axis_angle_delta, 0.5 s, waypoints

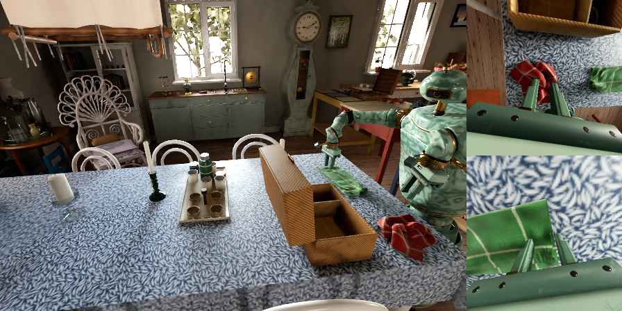R 504 -163 26, -2 4 -100, 38 -92 -5, 40. L 386 365 219, 16 -12 -98, 12 -98 14, 22. Base. Camera 857 1073 683, 16 -88 -44, -99 -17 -3

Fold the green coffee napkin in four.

right position: -0.1 0.0 -1.7
